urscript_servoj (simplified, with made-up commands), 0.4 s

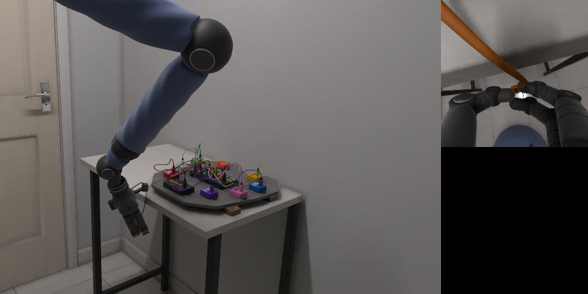R joints 58 56 -120 110 -20 -53 -111, 527 -382 701, 37 -14 -92, -61 -78 -13, 0, tips 0 -11 157, 15 14 160, -15 2 155. Torso joints 913. Base. Camera -452 -1096 1335, 88 39 -27, 42 -91 6
servoj([1.0066, 0.9841, -2.0902, 1.9139, -0.3520, -0.9328, -1.9371])
rq_move(255)
set_thumb([0.000, -0.011, 0.157])
set_index([0.015, 0.014, 0.160])
set_middle([-0.015, 0.002, 0.155])
set_torso([0.913])
set_base([0.000, 0.000, 0.0000])

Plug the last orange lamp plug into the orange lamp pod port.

servoj([1.0088, 0.9899, -2.0893, 1.9262, -0.3567, -0.9396, -1.9349])
set_thumb([0.000, -0.003, 0.153])
set_index([0.015, 0.000, 0.153])
set_middle([-0.015, 0.001, 0.155])
set_base([0.000, 0.000, -0.0001])
